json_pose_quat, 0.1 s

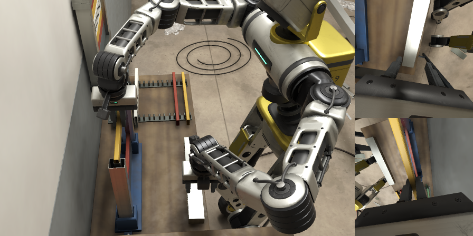R 516 13 1040, -2 -9 -100, 98 -20 0, 12. L 321 161 857, -3 -12 -99, -97 23 0, 61. Base. Camera 548 744 1790, -18 -67 -72, -97 26 0
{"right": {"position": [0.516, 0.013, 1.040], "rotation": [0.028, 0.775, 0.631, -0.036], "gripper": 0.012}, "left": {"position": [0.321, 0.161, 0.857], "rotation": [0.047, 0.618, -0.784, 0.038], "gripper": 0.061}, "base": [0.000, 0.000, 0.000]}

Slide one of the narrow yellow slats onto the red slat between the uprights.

{"right": {"position": [0.516, 0.013, 1.031], "gripper": 0.000}}
